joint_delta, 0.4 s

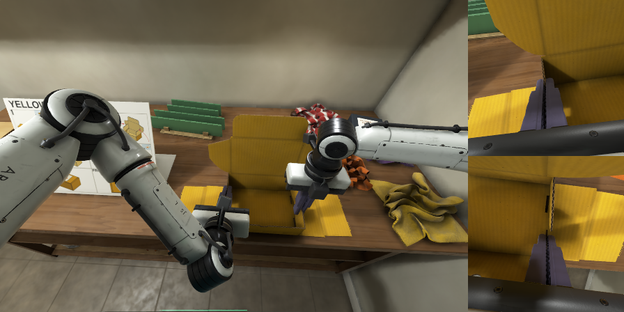R joints 83 48 -98 117 84 -81 75, 370 -186 50, -7 1 -100, -10 -99 0, 2. L joints 87 1 -134 123 16 -98 138, 428 21 54, 85 -7 -51, -8 -100 0, 3. Torso joints 378. Base. Head 0 49. Camera 147 0 535, 66 0 -75, 0 -100 0

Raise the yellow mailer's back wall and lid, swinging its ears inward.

R499500499501493503506519 L498500499498501512498497 B500500500 E501500
